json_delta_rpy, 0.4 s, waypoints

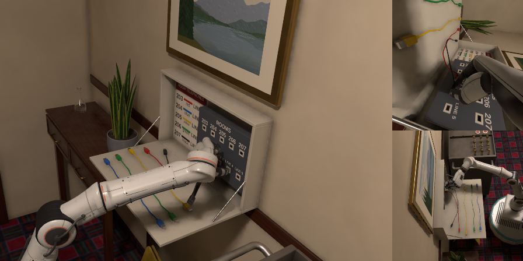R 739 239 105, 79 33 -51, -37 93 3, 1, tips 23 49 176, 24 78 179, 10 64 89, -14 61 79, -32 60 72. Base. Camera 298 -845 821, 27 86 -44, 96 -26 7

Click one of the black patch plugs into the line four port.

{"arm": {"position": {"x": 11.9, "y": 2.0, "z": -1.5}, "rotation": {"roll": -0.3, "pitch": 0.2, "yaw": -0.1}, "grip": 0.00, "thumb": {"thumb_x": 4.7, "thumb_y": 32.5, "thumb_z": -13.0}, "index": {"index_x": 4.7, "index_y": -31.1, "index_z": -14.3}, "middle": {"middle_x": -0.2, "middle_y": 0.0, "middle_z": -0.1}, "ring": {"ring_x": -0.5, "ring_y": 0.2, "ring_z": 0.1}, "little": {"little_x": 0.6, "little_y": 0.0, "little_z": 0.3}}, "base": {"forward": -0.1, "left": 0.0, "turn_left": 0.0}}
